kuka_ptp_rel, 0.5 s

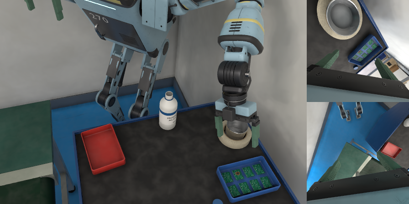R joints 158 6 -91 74 -51 103 -108, 432 14 1227, 0 0 -100, 0 100 0, 110. L joints 30 127 -36 102 99 -37 -7, 396 679 969, 29 34 -89, 19 90 40, 110. Torso joints 397. Camera 979 713 1699, -59 -33 -74, -49 87 0

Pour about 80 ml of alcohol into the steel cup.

R: PTP_REL {A1 -0.27, A2 0.10, A3 -0.10, A4 0.32, A5 -0.06, A6 -0.25, A7 0.09}
L: PTP_REL {A1 -0.51, A2 -1.50, A3 1.49, A4 5.12, A5 -26.47, A6 21.24, A7 15.14}
SET_torso({t1 1.8})
